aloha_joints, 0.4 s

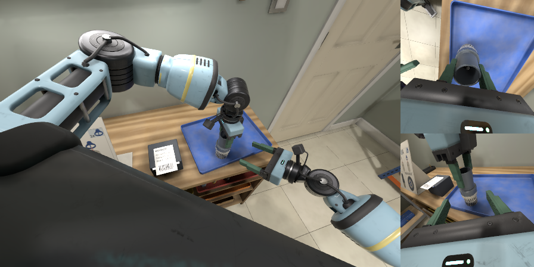R joints 56 41 -65 103 -68 22 -64, 465 -24 118, 27 93 -24, 96 -28 0, 85. L joints 111 19 -110 90 -86 72 -160, 493 76 116, 0 1 -100, 76 65 1, 48. Torso joints 472. Base. Head 23 52. Camera 139 29 585, 57 24 -78, 39 -92 0
[1.946, 0.335, -1.927, 1.566, -1.509, 1.250, -2.799, 0.43, 0.970, 0.724, -1.129, 1.802, -1.182, 0.382, -1.117, 0.77, 0.472, 0.000, 0.000, 0.000, 0.400, 0.900]

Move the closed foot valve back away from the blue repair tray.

[2.032, 0.400, -1.884, 1.639, -1.448, 1.326, -2.652, 0.35, 0.970, 0.723, -1.129, 1.801, -1.183, 0.382, -1.117, 0.77, 0.472, 0.000, 0.000, 0.000, 0.399, 0.898]
